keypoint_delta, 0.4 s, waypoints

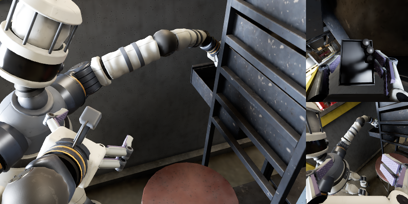R -114 365 384, 7 41 91, 88 41 -25, 120. L 369 640 1105, 74 64 21, -67 67 32, 89. Camera 1499, 0 61 79, 100 1 0

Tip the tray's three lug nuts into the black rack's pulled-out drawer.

R500500500 L508529499564449507506451470
